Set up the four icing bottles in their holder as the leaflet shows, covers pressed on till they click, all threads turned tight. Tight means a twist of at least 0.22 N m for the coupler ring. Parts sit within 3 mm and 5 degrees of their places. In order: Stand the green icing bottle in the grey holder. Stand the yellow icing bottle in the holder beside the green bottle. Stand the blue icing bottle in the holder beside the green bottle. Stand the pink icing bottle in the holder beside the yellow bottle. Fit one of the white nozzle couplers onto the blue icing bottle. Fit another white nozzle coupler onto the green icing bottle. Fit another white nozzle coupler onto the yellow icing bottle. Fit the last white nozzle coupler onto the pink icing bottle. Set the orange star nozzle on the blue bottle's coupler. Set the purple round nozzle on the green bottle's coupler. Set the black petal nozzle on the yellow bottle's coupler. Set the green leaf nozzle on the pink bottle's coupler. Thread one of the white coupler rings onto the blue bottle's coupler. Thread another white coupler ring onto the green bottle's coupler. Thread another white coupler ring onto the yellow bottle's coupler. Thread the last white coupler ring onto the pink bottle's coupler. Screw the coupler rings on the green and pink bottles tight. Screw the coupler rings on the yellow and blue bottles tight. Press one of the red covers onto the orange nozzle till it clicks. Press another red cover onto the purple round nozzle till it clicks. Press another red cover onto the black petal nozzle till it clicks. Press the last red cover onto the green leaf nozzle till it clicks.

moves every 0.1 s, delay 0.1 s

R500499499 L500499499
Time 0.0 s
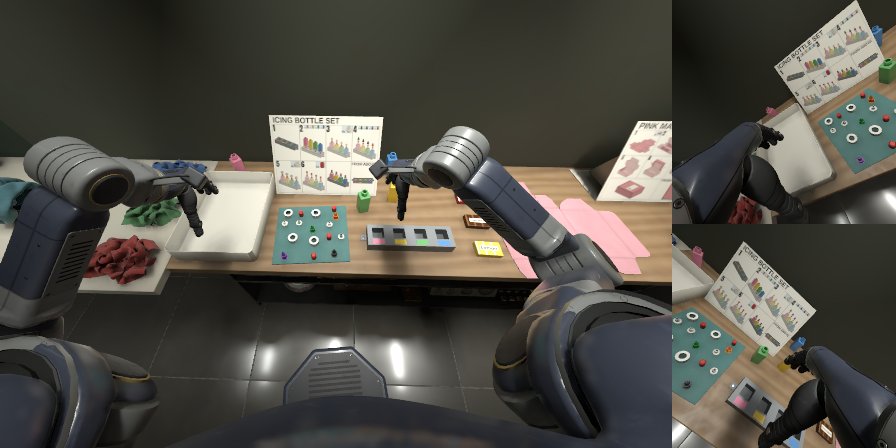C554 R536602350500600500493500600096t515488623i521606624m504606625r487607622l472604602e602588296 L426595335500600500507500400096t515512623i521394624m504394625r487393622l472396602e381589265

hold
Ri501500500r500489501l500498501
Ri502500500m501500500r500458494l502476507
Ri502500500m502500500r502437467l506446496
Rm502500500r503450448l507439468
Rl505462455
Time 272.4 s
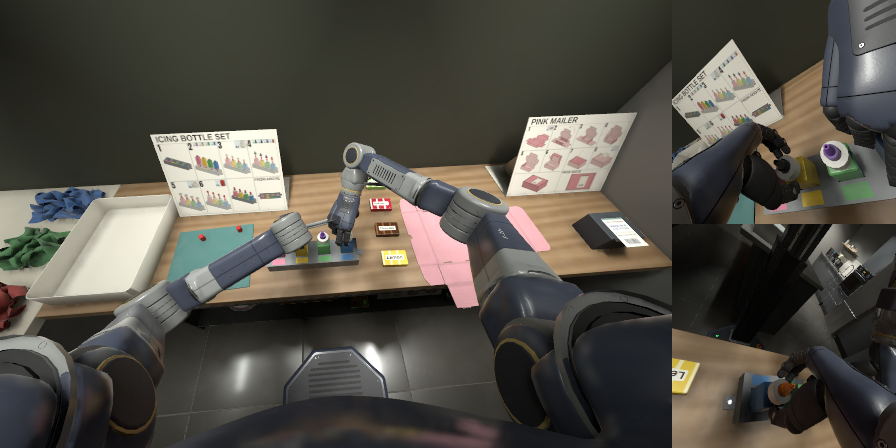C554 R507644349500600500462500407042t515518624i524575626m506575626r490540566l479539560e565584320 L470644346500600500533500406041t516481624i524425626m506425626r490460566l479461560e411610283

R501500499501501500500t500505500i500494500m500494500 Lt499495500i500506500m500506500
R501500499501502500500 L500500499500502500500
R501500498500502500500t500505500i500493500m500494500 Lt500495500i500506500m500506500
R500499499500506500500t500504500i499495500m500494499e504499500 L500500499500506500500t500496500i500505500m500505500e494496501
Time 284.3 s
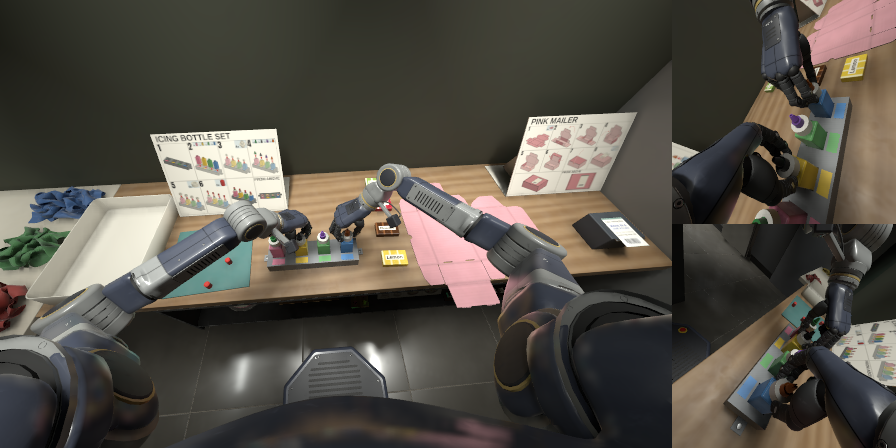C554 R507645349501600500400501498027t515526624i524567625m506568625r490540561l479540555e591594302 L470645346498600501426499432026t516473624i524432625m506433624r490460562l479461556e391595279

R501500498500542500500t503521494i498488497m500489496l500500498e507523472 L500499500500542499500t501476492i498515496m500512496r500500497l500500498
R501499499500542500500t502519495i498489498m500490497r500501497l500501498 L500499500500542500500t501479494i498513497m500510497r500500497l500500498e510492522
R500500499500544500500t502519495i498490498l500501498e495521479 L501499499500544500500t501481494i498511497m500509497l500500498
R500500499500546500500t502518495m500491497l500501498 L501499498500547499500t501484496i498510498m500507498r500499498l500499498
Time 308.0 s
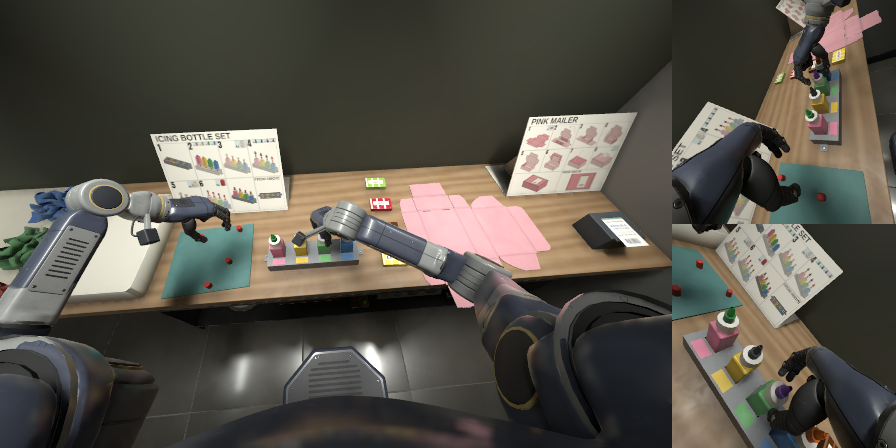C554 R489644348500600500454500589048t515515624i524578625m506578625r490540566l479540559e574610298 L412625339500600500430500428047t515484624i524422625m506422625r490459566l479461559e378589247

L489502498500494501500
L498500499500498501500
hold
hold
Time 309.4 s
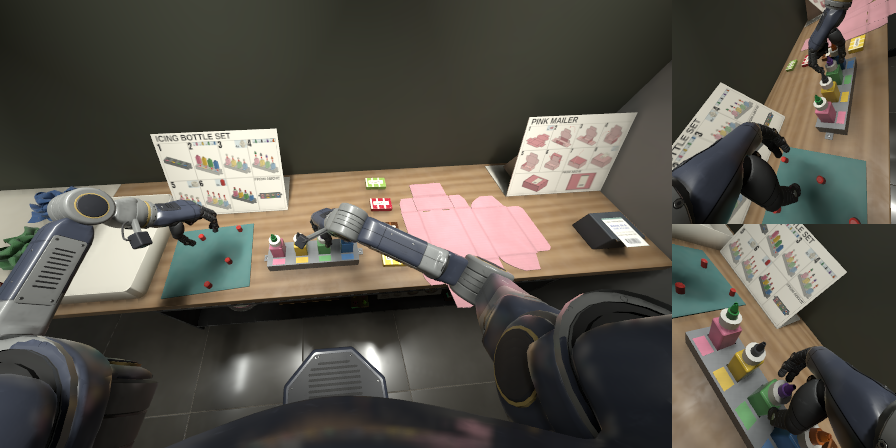C554 R489645347500600500454500589040t515519625i524574625m506574625r490540566l479540559e574610298 L408626338500600500436500423047t515484624i524422625m506422625r490459566l479461559e379589245

R501499499500503500500t500511500i500489500m500489500
R501499499500506500500t501508498i499498499m500498499
R501500499500510500500t503521493i498493497m500492496r500500497l500500498
R501500499500511500500t504534486i498487495m499487493
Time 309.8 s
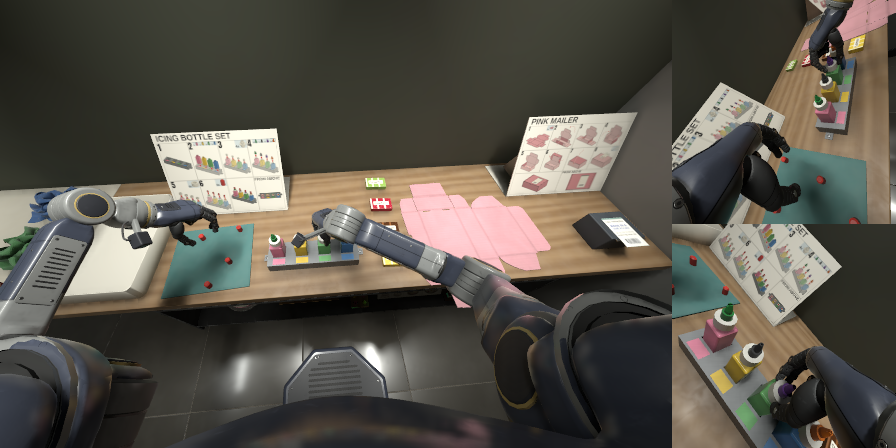C554 R489645347500600500461500592029t514525625i524568626m506569626r490540566l479540559e573611297 L408626338500600500436500423047t515484624i524422625m506422625r490459566l479461559e379589245

R501499499500511500500i498485495m499484493r500500497l501500497
R501499499500511500500t506534487i498483495m499481493r500500497e492500503
R502499500501512500500r500500497l501501498
R502499500501512500500t509533487i497483495r500500497l500500498
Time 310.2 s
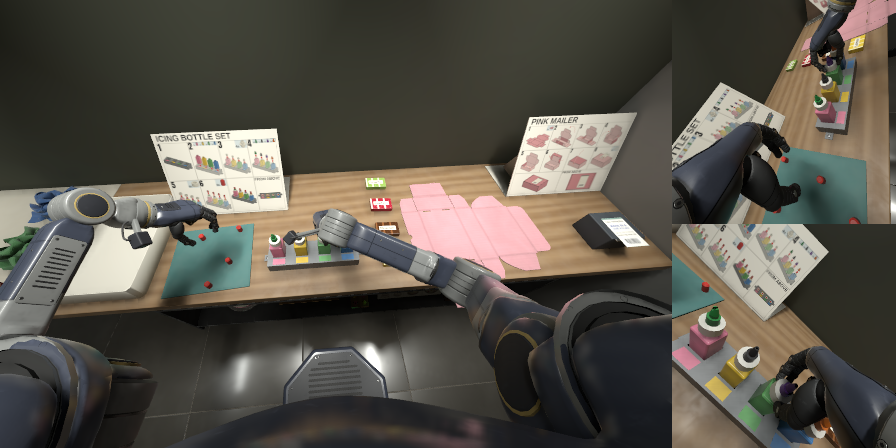C554 R489645347500600500479500598026t510527624i525566625m506569625r490540561l479540555e568612298 L408626338500600500436500423047t515484624i524422625m506422625r490459566l479461559e379589245

R502499499500512500500t511534486r500500497l500500498 L502499499
R502499499500512500500
R502499499500512500500t514534486m499480492r500501497l500501498
R502499499500512500500
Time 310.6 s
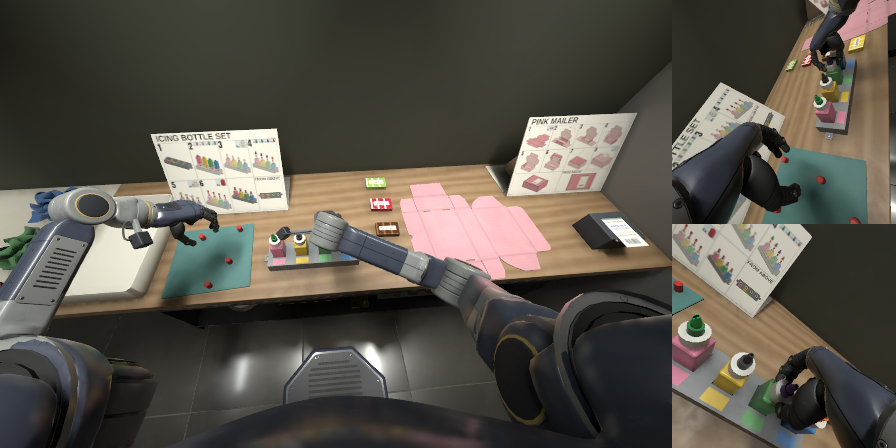C554 R489645347500600501496499600025t507528623i525565625m507570625r490540558l479540553e564613298 L408626338500600500436500423047t515484624i524422625m506422625r490459566l479461559e379589245

R503499499500511500500
R503499499500507500500t518534486r499501499l500501499
hold
Rt520534486r500501499l500501499
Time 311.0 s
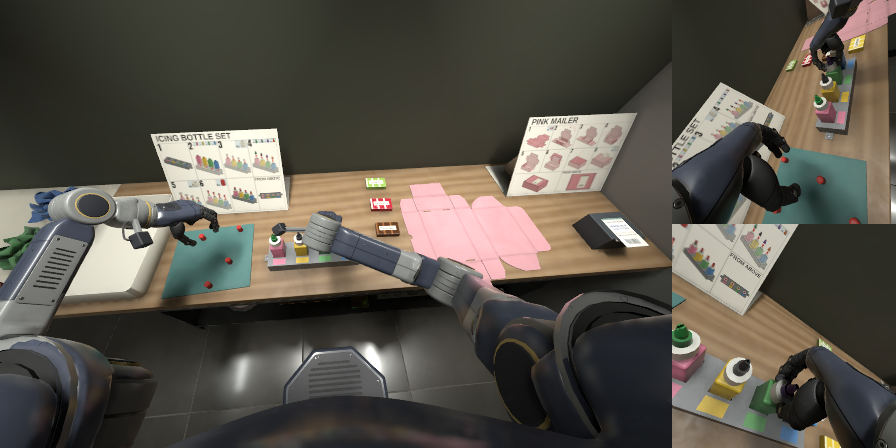C554 R489645347499600501505499600025t507528623i525565625m508570625r490541557l478542552e562613298 L408626338500600500436500423047t515484624i524422625m506422625r490459566l479461559e379589245

hold
Rt515527491i497489496m498484494
Rt505509498i499496499m499494498 L501499499
Rt499499500i500501500m500501500r499500500
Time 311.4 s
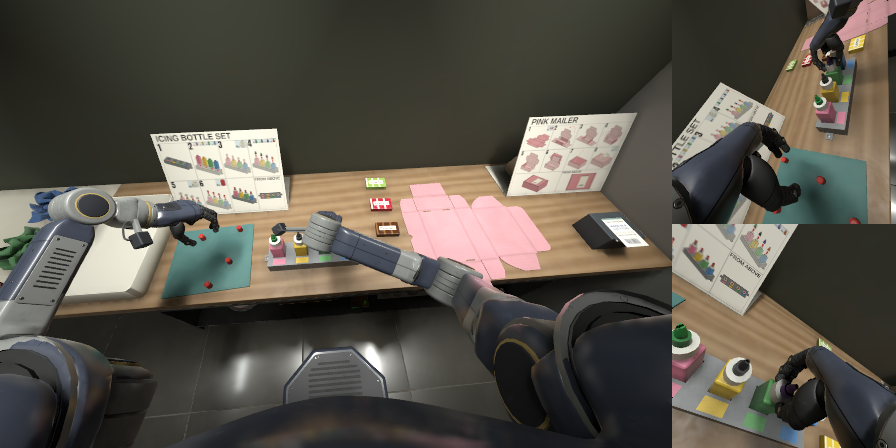C554 R489645347499600501505499600026t507527624i525565625m508570625r490542556l478542551e562613298 L408626338500600500436500423047t515484624i524422625m506422625r490459566l479461559e379589245

Rt499498500i500502500m500502500
Rt501497500i500504500m500503500
R501499499500501500500t501497500i500504500m500504500
Rt505492500i499509500m500506500r500500502l500500503
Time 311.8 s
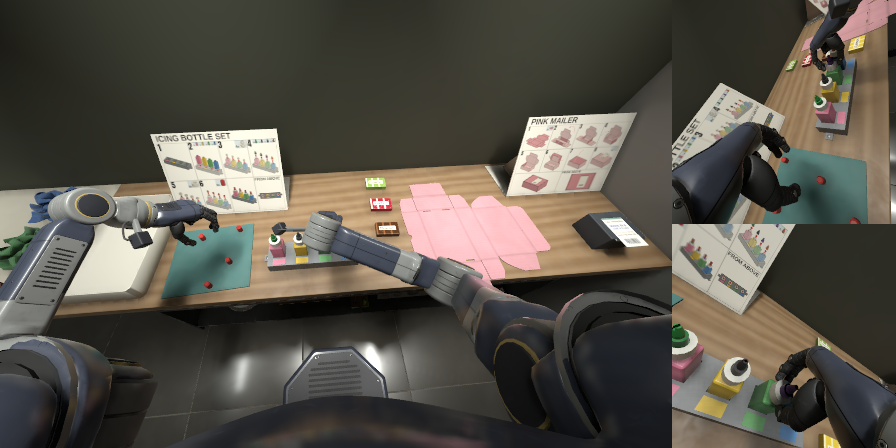C554 R489645348500600501506499600032t507524624i525569625m508572626r490542556l478542551e561613299 L408626338500600500436500423047t515484624i524422625m506422625r490459566l479461559e379589245

Rt506494500i499507500m499502499r500499506l501498505
Rt506496500i499504500m499500499l501497504
Ri499500500m499499500l501498504
Rt502500500r500500502l500500503
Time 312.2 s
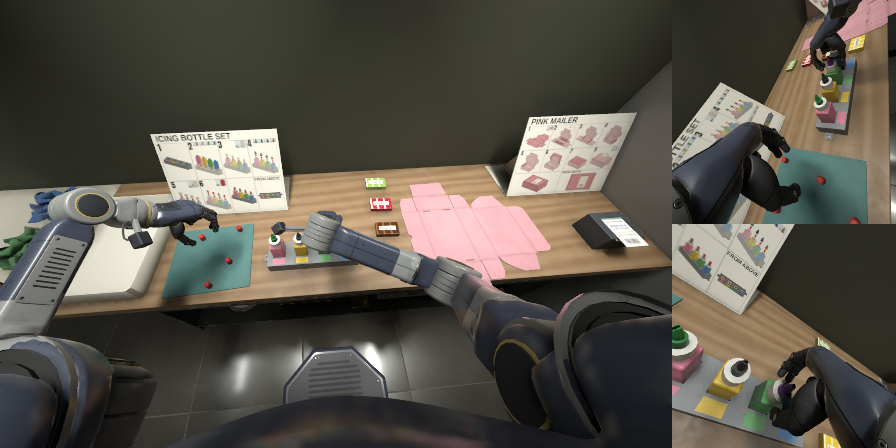C554 R489645347500600501507499600043t513518624i524576625m507575625r490541562l479540556e561613299 L408626338500600500436500423047t515484624i524422625m506422625r490459566l479461559e379589245

Rr500500502
Rr500500502l500500502
R501500499r500500502
Rt501501501r500500502
R501498499t501496501i500505500m500505500 L501501499t500495500i500504500m500503500
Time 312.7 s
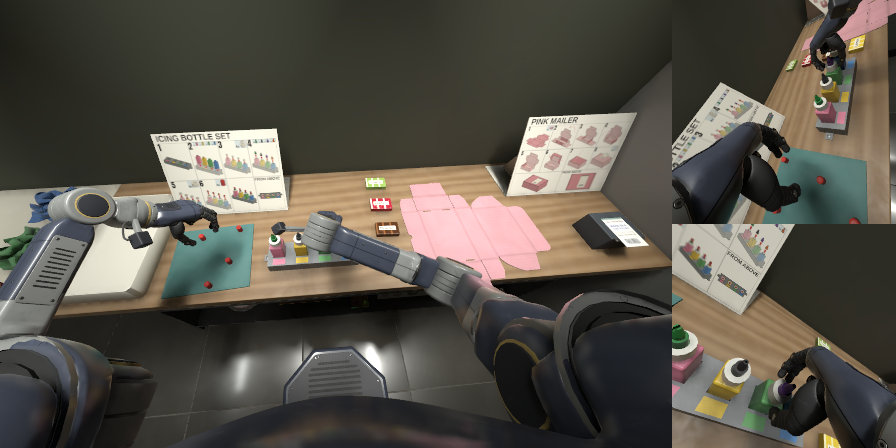C554 R489645347500600501507499600043t514518624i524575625m507575625r490541565l478539559e561613299 L408626338500600500436500423047t515484624i524422625m506422625r490459566l479461559e379589245

R501489499t501487500i500513500m500513500e499494508 L502508500500499500500i500505500m500504500
R502478499t500488500e499490512 L502518501500497500500t500495500i500505500m500504500
R506466498 L502529501500495500500t500496500i500505500m500504500
R513460498499501500500 L501538501500494500500t499500500i500501500m500501500
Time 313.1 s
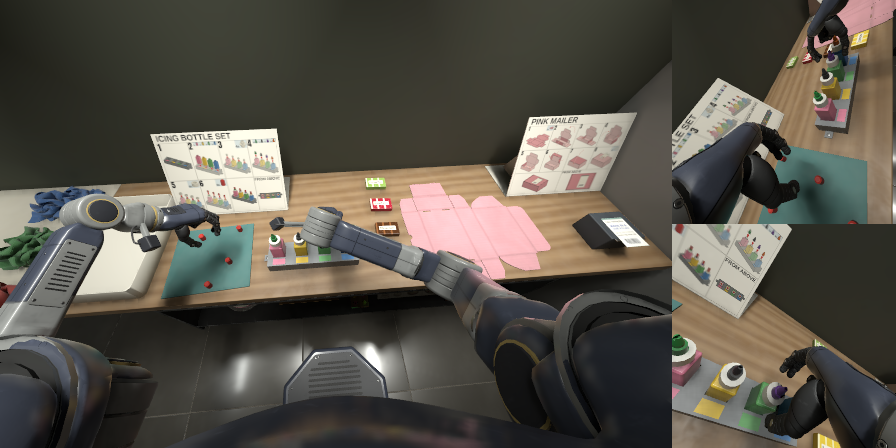C554 R489638347500600501507499600066t515507624i524587625m507587625r490541566l478539559e561611301 L408632339500600499439500421037t515479624i524427625m506426625r490459566l479461559e380592245

R527466497 L502541500500494500500t500493499i499504500m500503500r500500499
R540477496500501500500 L502541500500494501500t500498500i500501500r500501500e512517496
R548485495500502500500e531503486 L502539500501494501500t501494499i500504499m500503499e511514496
R549489495 L502535499501494500500t500502500i501500500m500501500
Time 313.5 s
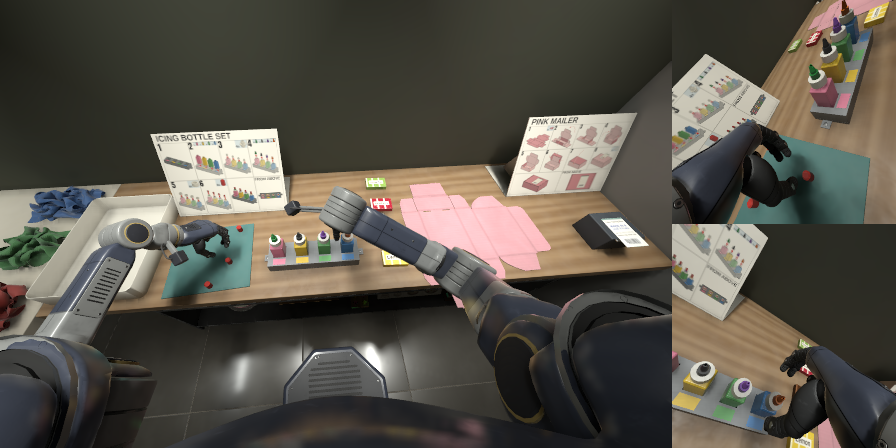C554 R502625346499600501509500600068t515505624i524588625m507588625r490541566l478539559e567610302 L408650339500600499446499416030t515475624i523431625m506430625r490460565l479461559e386600243

R549492495500502499500 L501528499500495500500i500499500
R549494495 L501520499500497501500
R549495496499501500500e527505471 L501511499500498501500
R549496495499502500500e526503470 L500505499
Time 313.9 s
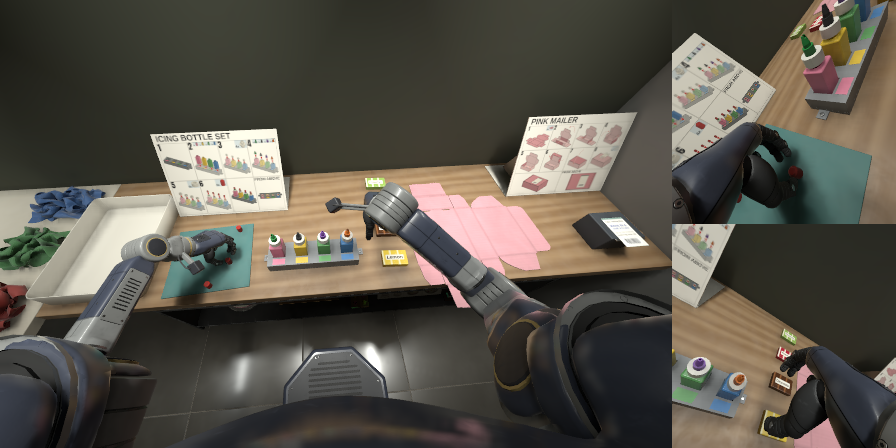C554 R527622344500600500511500599068t515505624i524588625m507588625r490541566l478539559e583613287 L408662340500600499452499412031t515476624i524430625m506430625r490460566l479461559e390606241

R549496495e522503467
R549497495500502499500e518504466
R549498495e515503466
R549498495500501500500e512502467
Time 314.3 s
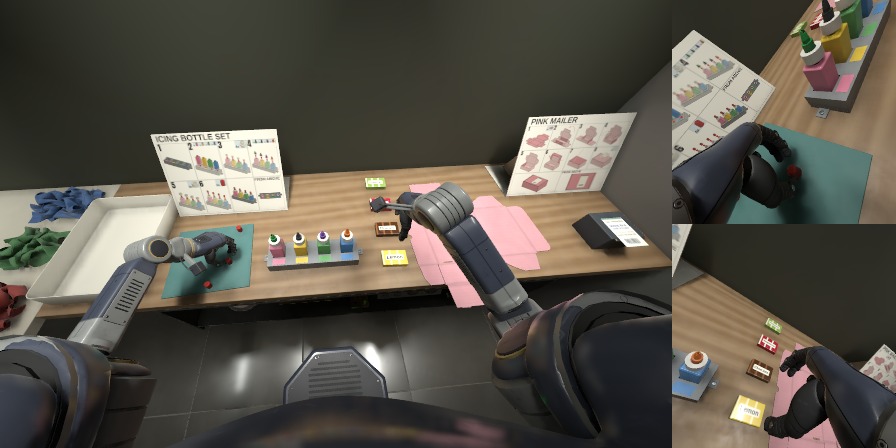C554 R548621342500600500514500599068t515505624i524588625m507588625r490541566l478539559e591615272 L408663340500600499452499412031t515476624i524430625m506430625r490460566l479461559e390606241

R550498496500502500500e509501469
R550498496500502500500e507500472
R549499495e506498474
R549499495500502500500e506497477
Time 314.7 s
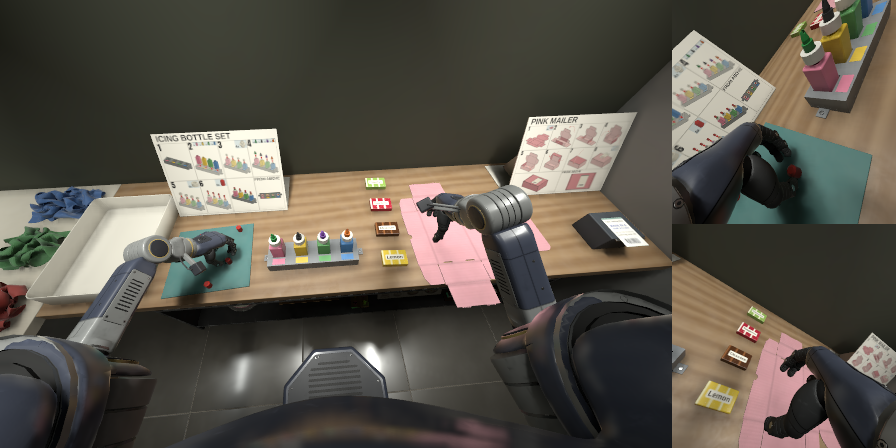C554 R567620341500600500516500599068t515505624i524588625m507588625r490541566l478539559e593615261 L408663340500600499452499412031t515476624i524430625m506430625r490460566l479461559e390606241

R546499495
R542500496500502499500
R533500497
R523499497500501500500
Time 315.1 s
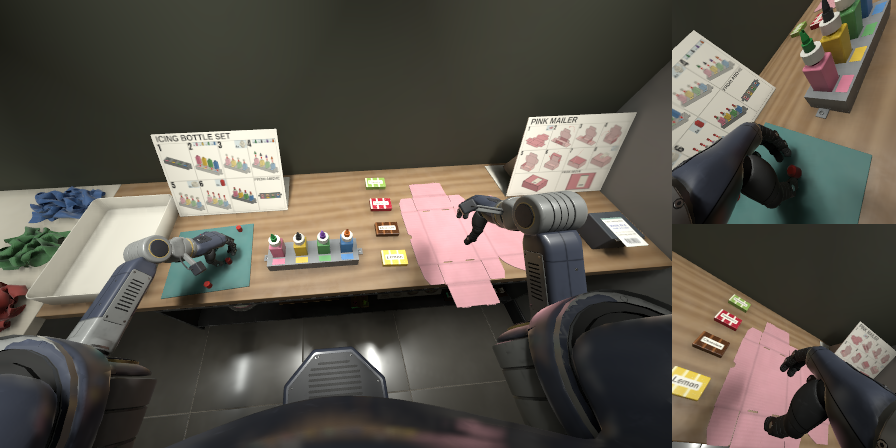C554 R588620339500600500518500598068t515505624i524588625m507588625r490541566l478539559e596614251 L408663340500600499452499412031t515476624i524430625m506430625r490460566l479461559e390606242

R512499498
hold
R500500499
hold
hold
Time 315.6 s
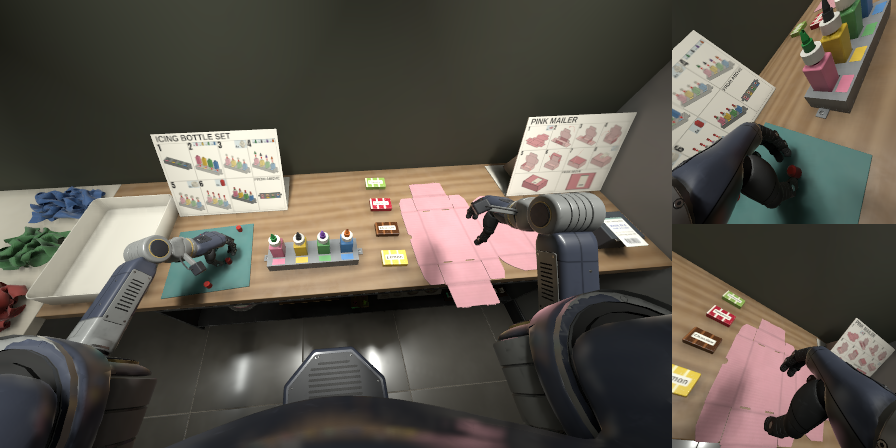C554 R591620339500600500519500598068t515505624i524588625m507588625r490541566l478539559e596614251 L408663340500600499452499412031t515476624i524430625m506430625r490460566l479461559e390606241

hold
hold
L500500499
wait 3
L499508499t500496500i500504500m500504500
L498516499
L499512499i500504500m500504500
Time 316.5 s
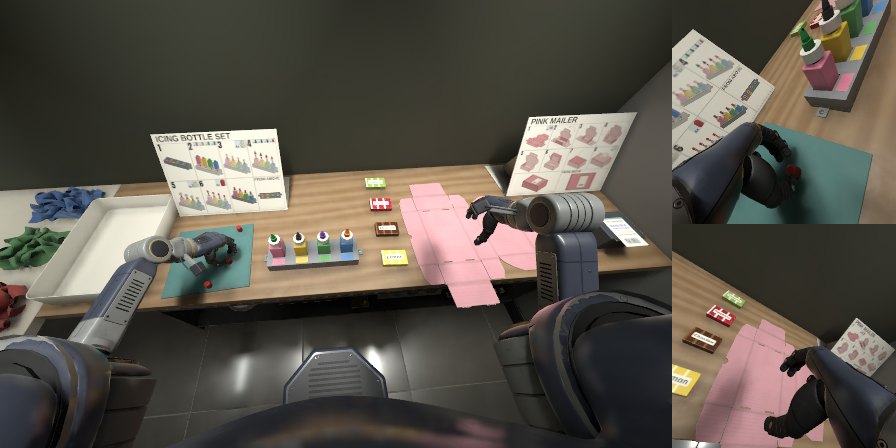C554 R591620339500600500519500598068t515505624i524588625m507588625r490541566l478539559e596614251 L408666340500600499452499412027t515474624i524432625m506432625r490460566l479461559e391607242

L500503499501500500500t500497500i500504500m501504500
Li500504500m501504500
L500499499t500497500i500505500m500504500
Lt500497500i500505500m500504500
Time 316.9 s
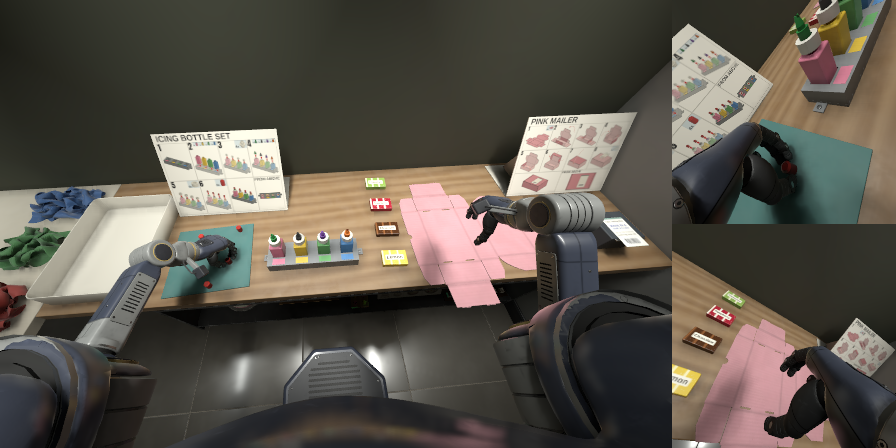C554 R591620339500600500519500598068t515505624i524588625m507588625r490541566l478539559e596614251 L408668340500600500452500412020t515471624i524437625m507437625r490460566l479461559e392608241

Lt500497500i500505500m500504500
Lt500497500i500505500m500504500
Lt500501500i500503500m500505500
Lt500499500i500501500m499500500
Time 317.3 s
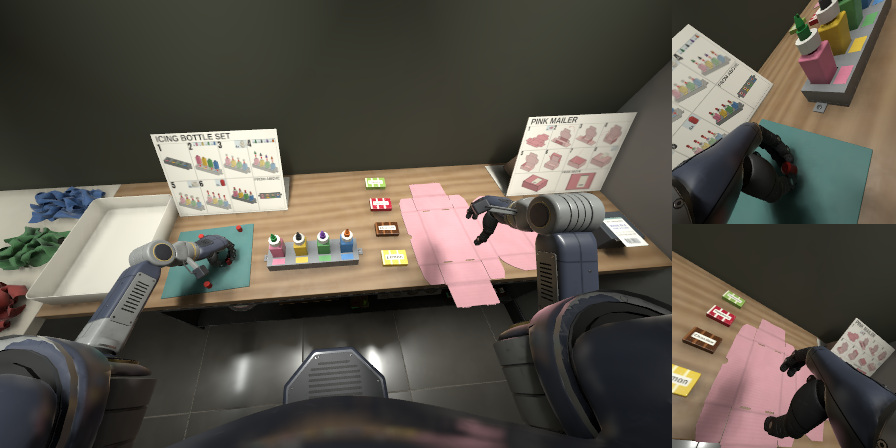C554 R591620339500600500519500598068t515505624i524588625m507588625r490541566l478539559e596614251 L407667340500600500452500412013t515469624i524442626m507441625r490460566l479461559e392608241

Lt500494499i499502499m500501499r500499499
L500500499t501488497i499504498m500502498r500500497l500500497
Lt501488497i499505498m500504498l501500497
Lt501489497i499506498m499506498r500500497
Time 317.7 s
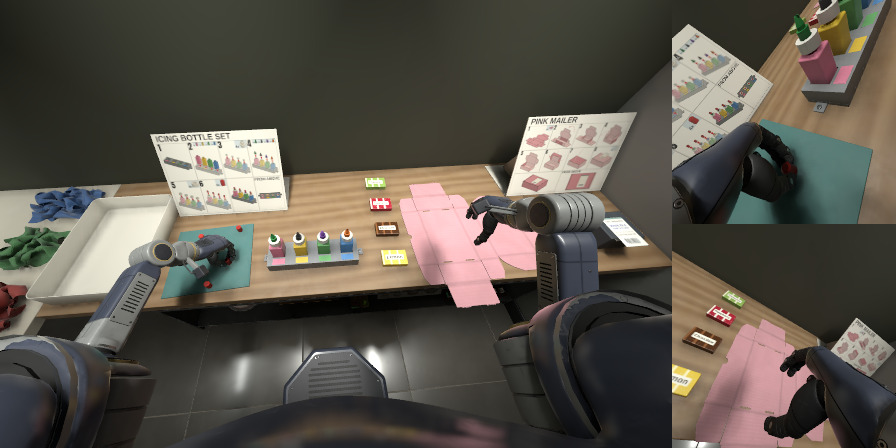C554 R591620339500600500519500598068t515505624i524588625m507588625r490541566l478539559e596614251 L407668340500600500452500412011t515468624i524442625m506442625r491460564l479461558e392608241

Lr500500497l501499498
Lm500506498l500500498
Li499506498m500505498r500500497l500500498
Ll500500498
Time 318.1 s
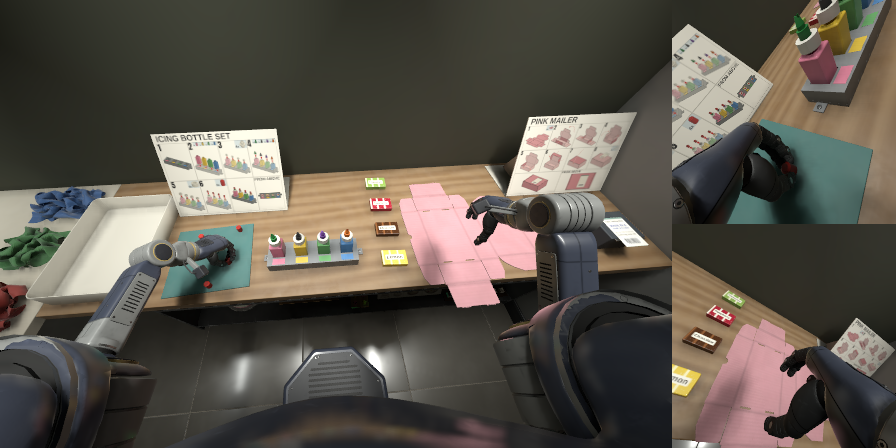C554 R591620339500600500519500598068t515505624i524588625m507588625r490541566l478539559e596614251 L407668340500600500452500412010t515468624i524443625m506443625r491460561l479460555e392608241

L500498499r499500497l500499498
L500489499
L501477499
L505463500500501500500r500499499l500499499e488487501
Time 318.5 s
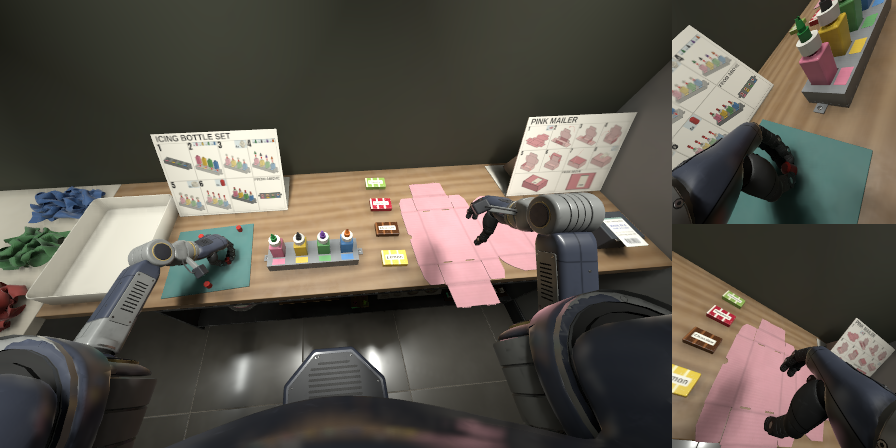C554 R591620339500600500519500598068t515505624i524588625m507588625r490541566l478539559e596614251 L408664340500600500452500412010t515468624i524443625m506443625r490460558l479460553e391606241

L511454500e485484504
L520454501e488486507
L528458502r500498499l500499499e490488512
R500500499 L536463503500501499500
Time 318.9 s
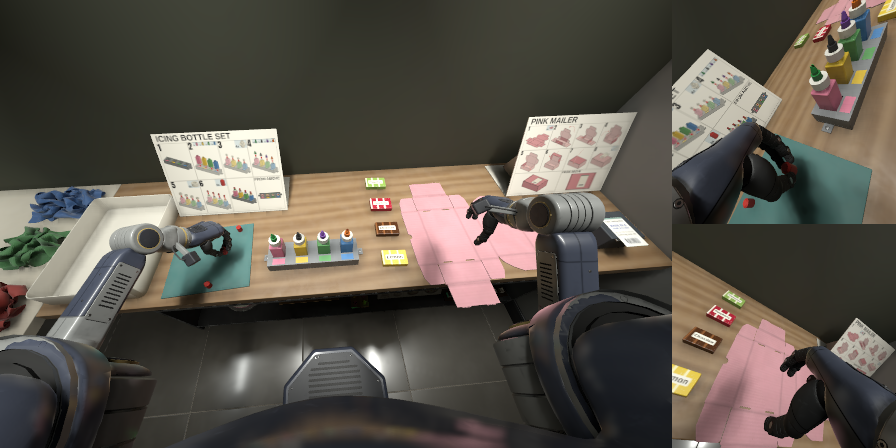C554 R591620339500600500519500598068t515505624i524588625m507588625r490541566l478539559e596614251 L414645340500600500452500412010t515468624i524443625m506443625r490459557l478459552e385600244

L541469504
L544475504
L547479504
L548483504500501500500e502496534
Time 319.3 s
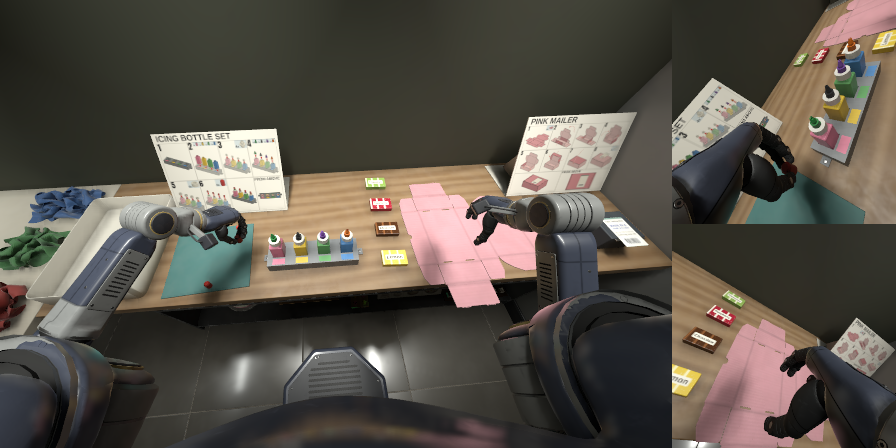C554 R591620339500600500519500598068t515505624i524588625m507588625r490541566l478539559e596614251 L430634342500600500451500413010t515468624i524443625m506443625r490458556l478458551e384599251

L549486504e505495537
L550489504e510498539
L551491504e514499540
L551494504
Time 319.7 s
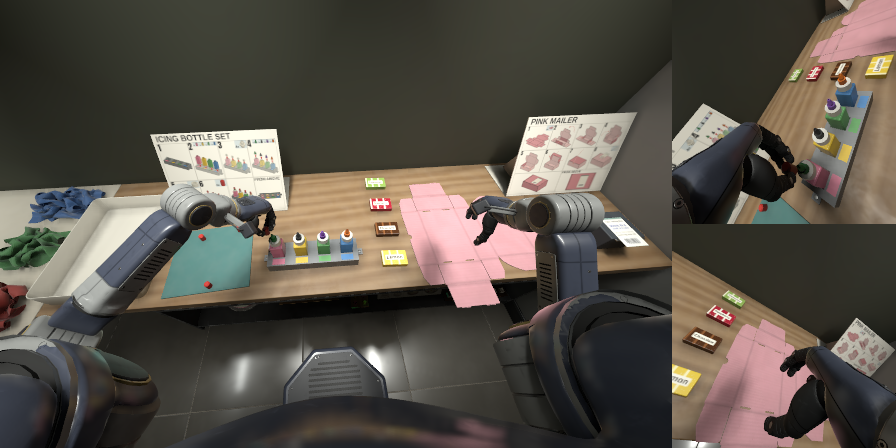C554 R591620339500600500519500598068t515505624i524588625m507588625r490541566l478539559e596614250 L455627344500600500450500413010t515468624i524443625m506443625r490458556l478458551e388597272

L550496504500501500500
L550497504
L551499504e528497538
L551501504e531496536
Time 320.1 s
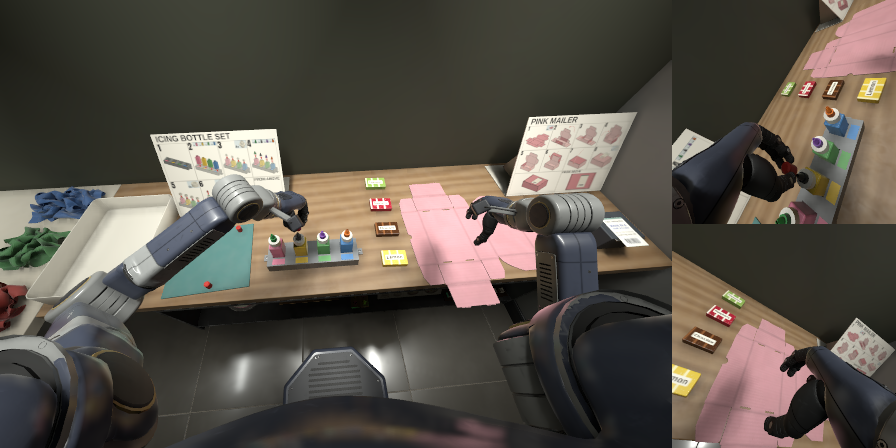C554 R591620339500600500519500598068t515505624i524588625m507588625r490541566l478539559e595614250 L477625347500600499449499414010t515468624i524443625m506443625r490458556l478458551e400597289

L550503503501501500500e534497532
L547504503e534498526
L543506503501501499500e532498521
L532508502
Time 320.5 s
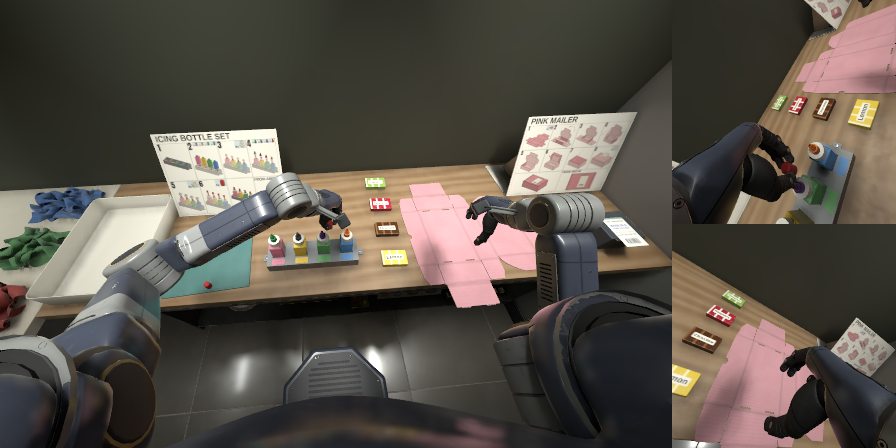C554 R591620339500600500519500598068t515505624i524588625m507588625r490541566l478539559e595614250 L497627348499600499449499414010t515468624i524443625m506443625r490458556l478458551e411595300

L520509501
L509507500
L501504499
hold
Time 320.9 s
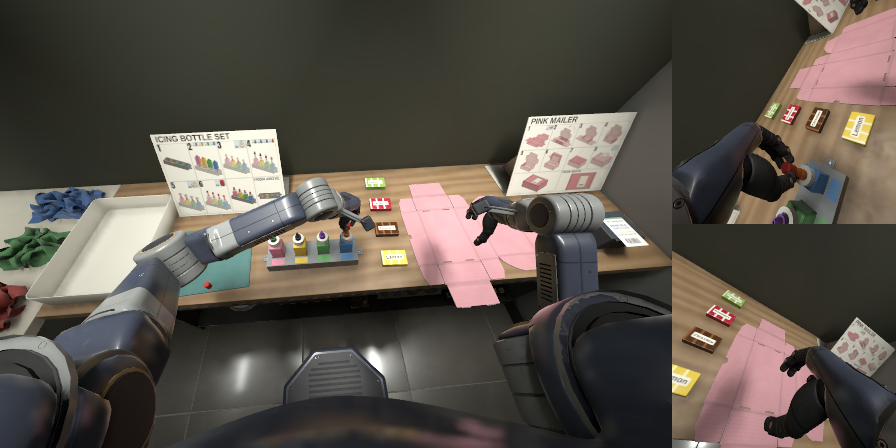C554 R591620339500600500519500598068t515505624i524588625m507588625r490541566l478539559e595614250 L507631349500600500448500414010t515468624i524443625m506443625r490458556l478458551e419596303

hold
L499500499
hold
hold
hold
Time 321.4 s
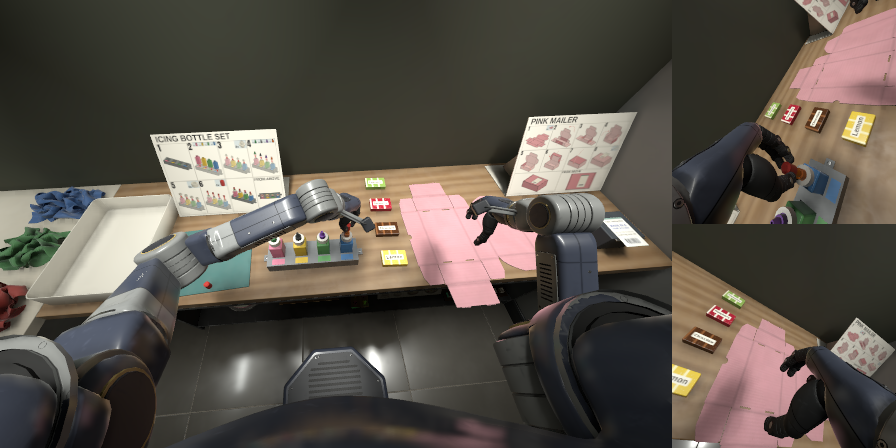C554 R591620339500600500519500598068t515505624i524588625m507588625r490541566l478539559e595614250 L507631349500600500448500414010t515468624i524443625m506443625r490458556l478458551e419596303

hold
hold
L498499498
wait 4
L499501499
L498502498
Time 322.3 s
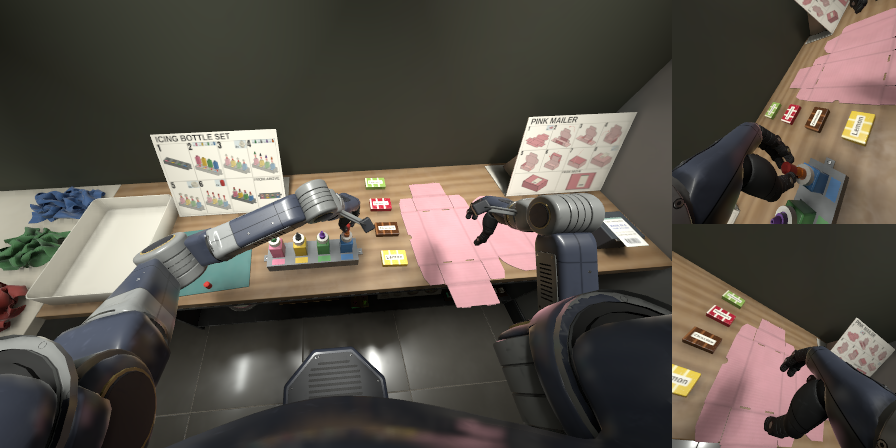C554 R591620339500600500519500598068t515505624i524588625m507588625r490541566l478539559e595614250 L507631349500600500448500414010t515468624i524443625m506443625r490458556l478458551e419596303

L498504498
L499505499
L499505499
L499504499500500500500
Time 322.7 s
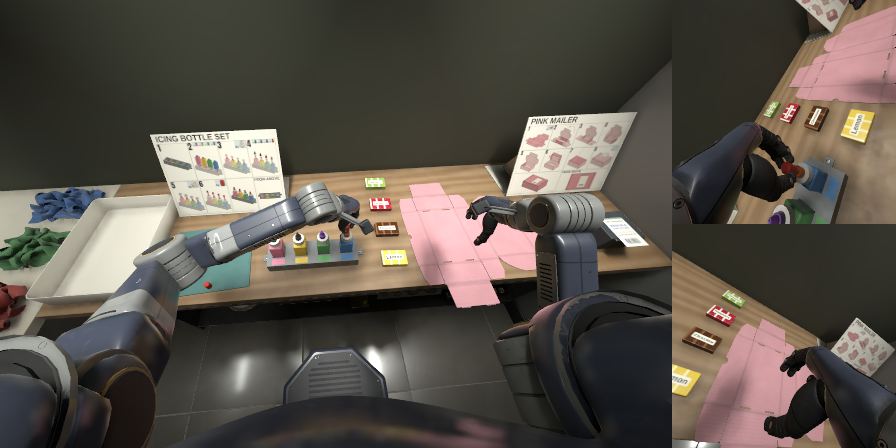C554 R591620339500600500519500598068t515505624i524588625m507588625r490541566l478539559e595614250 L507633349500600500448500414010t515468624i524443625m506443625r490458556l478458551e419598302

L499505499t502489497r500499499
L499505499
L499504499
hold
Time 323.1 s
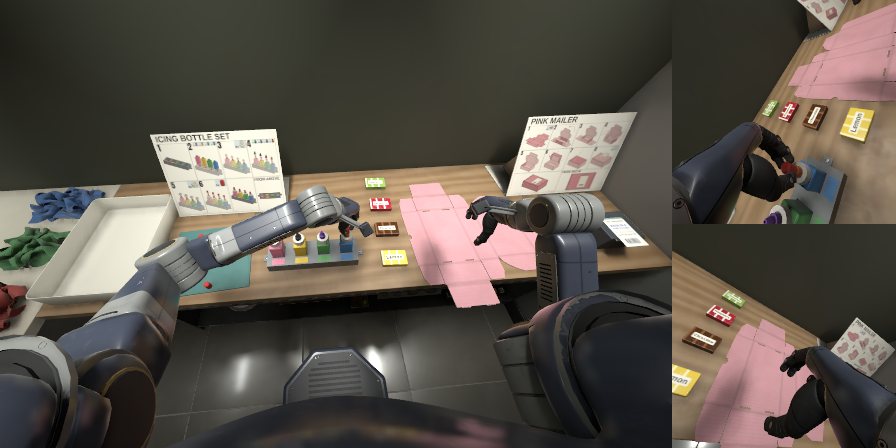C554 R591620339500600500519500598068t515505624i524588625m507588625r490541566l478539559e595614250 L507636349500600500448500414010t516467624i524443625m506443625r490457556l478458551e419599301

hold
L499500499
L499501499t502481493i498510496m500508496r499500501l501501501
L499503499t503470487i497515494m500513493
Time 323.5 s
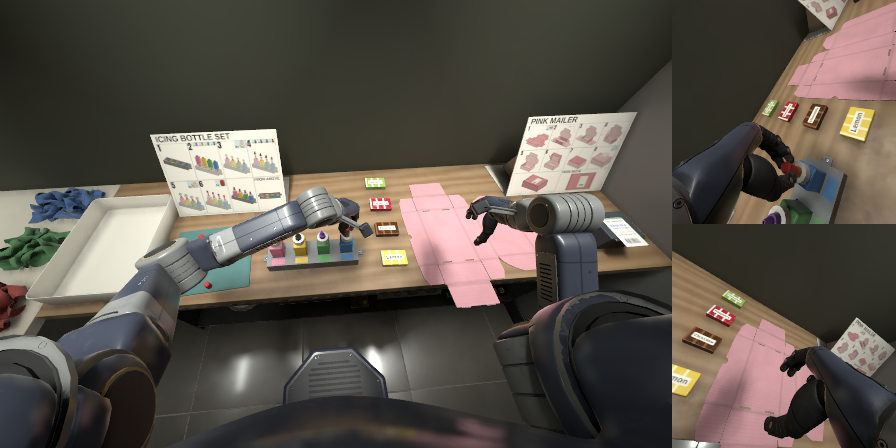C554 R591620339500600500519500598068t515505624i524588625m507588625r490541566l478539559e595614250 L507636349500600500448500414009t516467624i524443625m506443625r490457556l478458551e419599301

L499504499t503468485i496517493m499514492
L499505498
L499508498m499515493r500500499l500499499
L498510499
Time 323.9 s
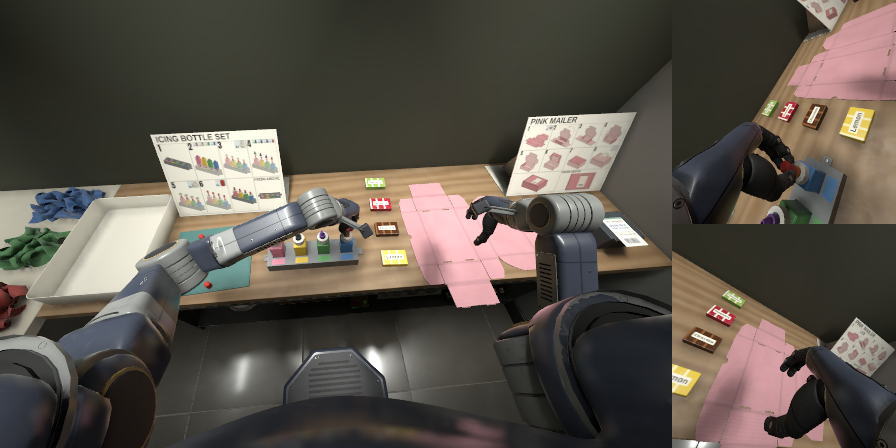C554 R591620339500600500519500598068t515505624i524588625m507588625r490541566l478539559e595614251 L507637350501600501448501415007t517465623i523443625m505443624r490457556l478459552e419599301

L498511499t502471487
hold
hold
L499507498t501477491i497513495m499511495
L499503498t500492498i499504499m500504499
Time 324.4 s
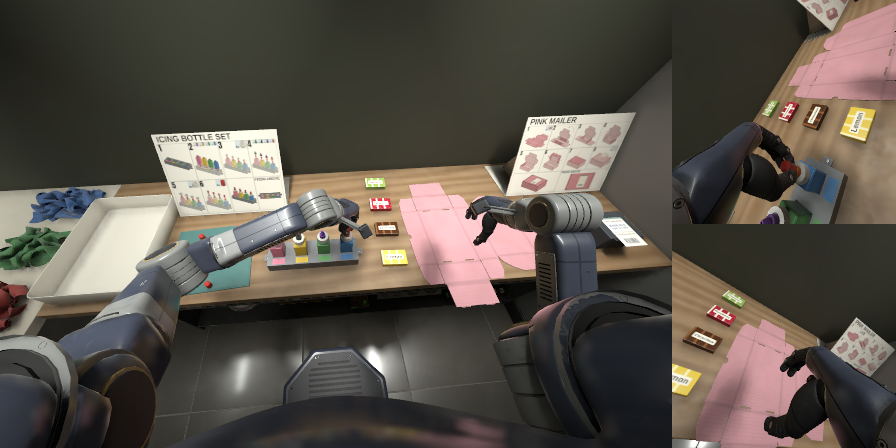C554 R591620339500600500519500598068t515505624i524588625m507588625r490541566l478539559e595614251 L507637350501600501448501415008t518465623i524443625m506443625r490457556l478458551e419600301

L499501498t500501500i500499500m500499500
L499499499t500502500i500498500m500498500e499496503
L499496498t500502500i500497500m500496500
L498493498t500503500i500496500m500495500
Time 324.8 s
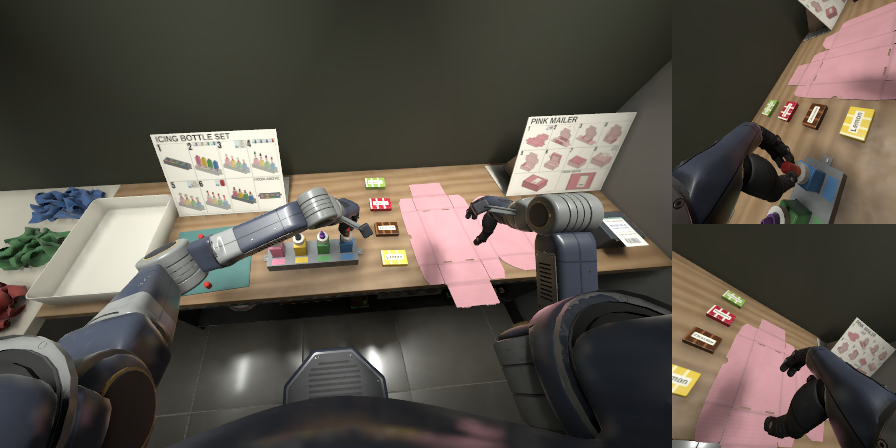C554 R591620339500600500519500598068t515505624i524588625m507588625r490541566l478539559e595614250 L507636349500600500448500414013t518468624i524441626m506441625r490457556l478458551e419598302

L495486500t499510500i500488499m500489500r500502504l501502502
L488482501t498508500i500491499m500491500r500501504l500501503
L472488505500499500500t498504501i500494500r500502507l501502506
L456496509500498500500t499500500l500501503e471499484
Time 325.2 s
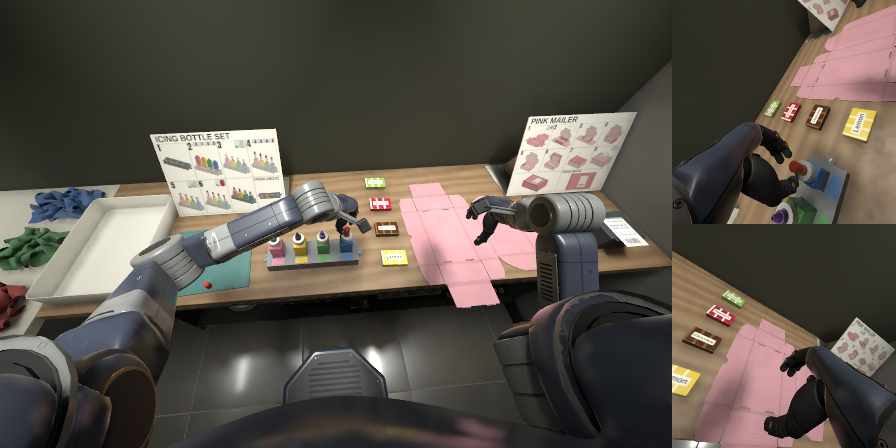C554 R591620339500600500519500598068t515505624i524588625m507588625r490541566l478539559e595614250 L503631350500600500448500414031t516476624i524430625m506431625r490459559l478459553e414597301

L448501510r500500504l501502503e467500478
L447504511500499500500r500500502l501501503e470501475
L449506510500498500500r500500502e474502475
L450508510500498500500r500500502e476501476
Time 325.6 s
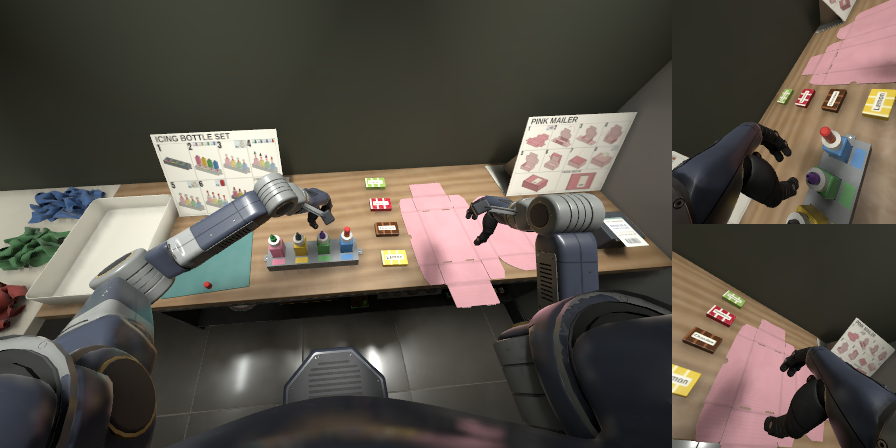C554 R591620339500600500519500598068t515505624i524588625m507588625r490541566l478539559e596614250 L481632355500600500451500413031t516476624i524430626m506430625r490460564l479461558e401597290

L450509510
L449509511500498500500l500500501
L450510511
L450511510500498500500e487497482
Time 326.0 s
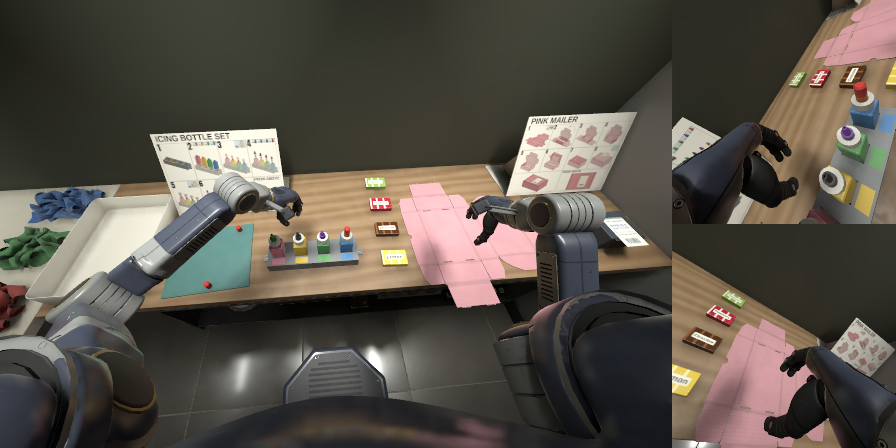C554 R591620339500600500519500598068t515505624i524588625m507588625r490541566l478539559e596614250 L459636360500600500453500412031t516476624i524430626m506430625r490459566l479461559e393598279

L450512510
L450513510500498500500
L452515510
L452517510500498500500
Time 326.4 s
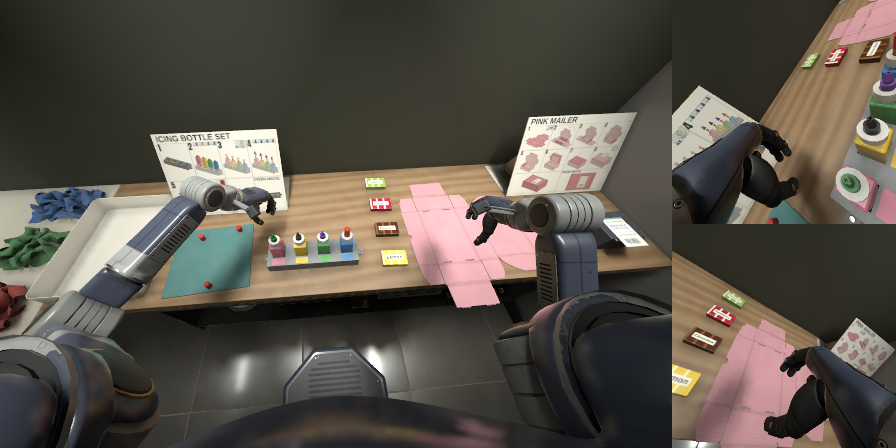C554 R591620339500600500519500598068t515505624i524588625m507588625r490541566l478539559e596614250 L437642366501600500455500411031t516476624i524430626m506430625r490459566l479461560e389598273

L453520510e497499496
L455523509500499501500e499499500
L460526508500498501500e502502502
L468528506e505504504
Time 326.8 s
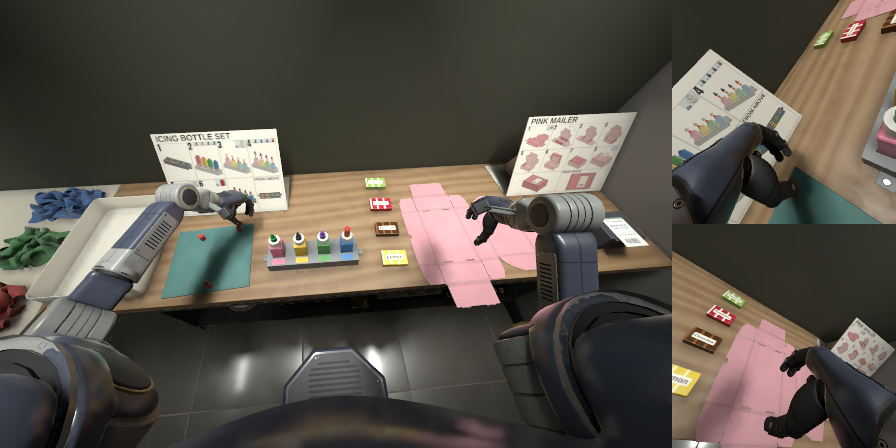C554 R591620339500600500519500598068t515505624i524588625m507588625r490541566l478539559e596614250 L416651370500600499457499410031t516476624i524430626m506430625r490459566l479461560e389598272

L480525504501499500500
L490520502501499500500
L496513499
L500506499
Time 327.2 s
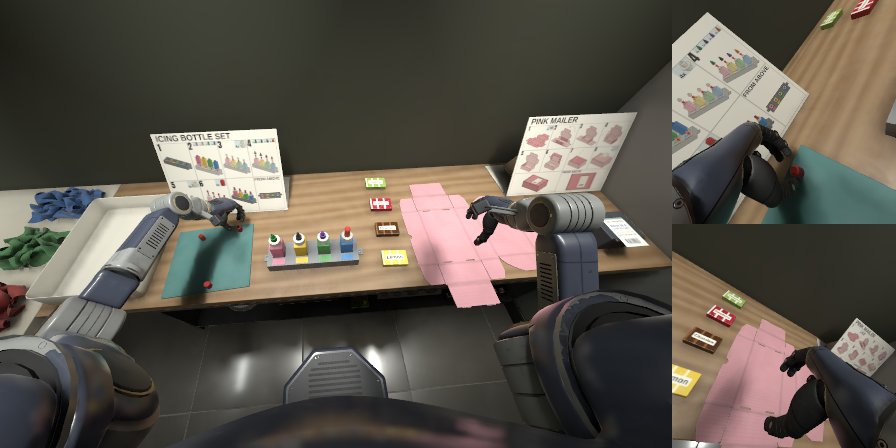C554 R591620339500600500519500598068t515505624i524588625m507588625r490541566l478539559e596614250 L408662372501600500459500409031t516476624i524430626m506430625r490459566l479461560e392600273

hold
L500500499
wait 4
L501499499
L502499499
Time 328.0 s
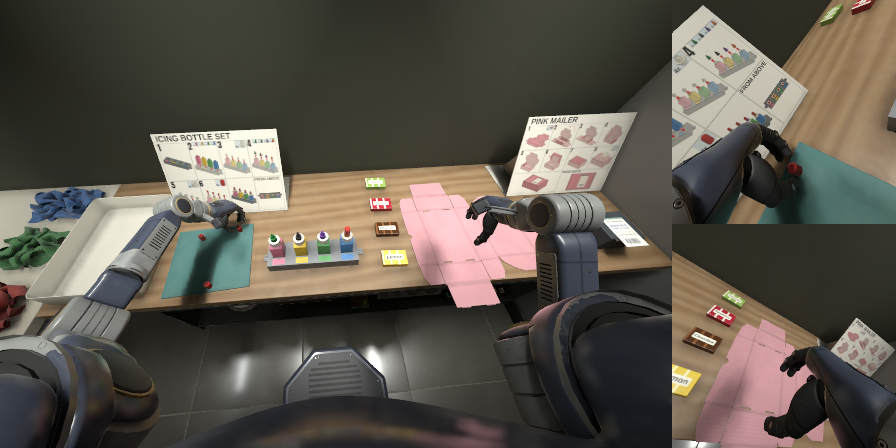C554 R591620339500600500519500598068t515505624i524588625m507588625r490541566l478539559e596614250 L408663372500600500459500409031t516476624i524430626m506430625r490459566l479461560e392600273

hold
hold
hold
L501508499t499496501i500506500m500504501
